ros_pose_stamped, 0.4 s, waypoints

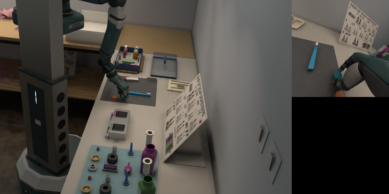R 130 -396 30, 20 -3 -98, -15 -99 0, 11, tips 15 28 124, 15 65 125, 7 44 68. Base. Camera -1257 -1331 1026, 75 43 -51, 54 -84 10
pose: {position: {x: 0.1304, y: -0.3962, z: 0.0304}, orientation: {x: 0.992, y: -0.075, z: 0.101, w: 0.005}}
gripper: {position: 0.0113}
thumb: {thumb_x: 0.0154, thumb_y: 0.0281, thumb_z: 0.1240}
index: {index_x: 0.0153, index_y: 0.0650, index_z: 0.1252}
middle: {middle_x: 0.0067, middle_y: 0.0438, middle_z: 0.0675}
base: {forward: 0.0000, left: 0.0000, turn_left: 0.000}

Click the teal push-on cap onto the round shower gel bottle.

pose: {position: {x: 0.1304, y: -0.3962, z: 0.0644}, orientation: {x: 0.992, y: -0.073, z: 0.101, w: 0.007}}
gripper: {position: 0.0000}
thumb: {thumb_x: 0.0163, thumb_y: 0.0425, thumb_z: 0.1201}
index: {index_x: 0.0173, index_y: 0.0512, index_z: 0.1213}
middle: {middle_x: 0.0067, middle_y: 0.0438, middle_z: 0.0639}
